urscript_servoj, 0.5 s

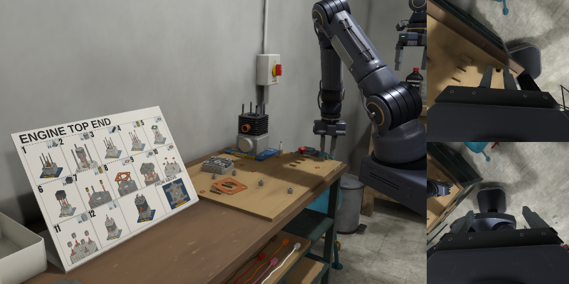R joints -14 5 20 99 -18 88 36, 341 -125 1209, 0 0 -100, 0 -100 0, 110. L joints -3 39 3 119 -44 32 21, 390 166 892, 0 0 -100, -40 -91 0, 24. Torso joints 577. Base. Camera -724 959 1298, 92 -28 -27, -29 -96 0
servoj([-0.2437, 0.0859, 0.3436, 1.7364, -0.3181, 1.5287, 0.6359]) # right
rq_move(0) # right
servoj([-0.0524, 0.6726, 0.0469, 2.0760, -0.7672, 0.5646, 0.3632]) # left
rq_move(199) # left
set_torso([0.577])
set_base([0.000, 0.000, 0.0000])

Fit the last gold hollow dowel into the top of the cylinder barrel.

servoj([-0.0585, 0.6933, 0.0332, 2.0766, -0.7827, 0.5425, 0.3781]) # left
rq_move(255) # left
set_base([0.000, 0.000, -0.0002])
